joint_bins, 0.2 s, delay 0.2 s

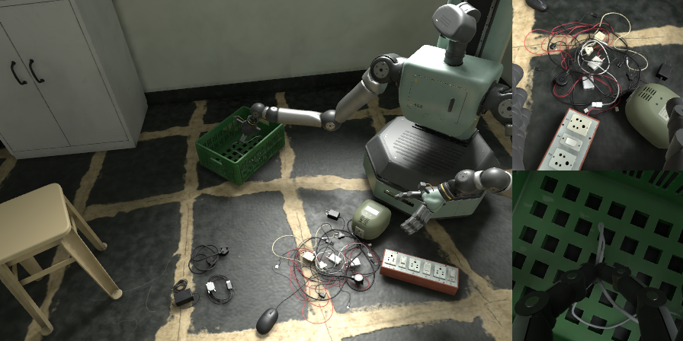R joints 19 27 58 66 5 -69 83, 401 -838 125, 23 -43 -87, -88 -48 0, 0, tips 0 -10 146, 23 88 140, 0 4 148, -23 88 140. L joints 20 44 -17 134 -72 -28 171, 486 102 307, 50 -58 -64, -77 -64 -1, 126, tips 0 76 145, 23 -74 147, 0 -74 147, -23 -74 147. Torso joints 68. Camera 1421 383 1405, -48 -54 -69, -68 73 -9

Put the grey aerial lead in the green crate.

128 127 130 120 128 137 127 0 128 128 128 128 128 128 128 128 128 128 128 128 128 128 128 128 128 128 128 255 128 128 128 128 128 128 128 128 128 128 128 128 128
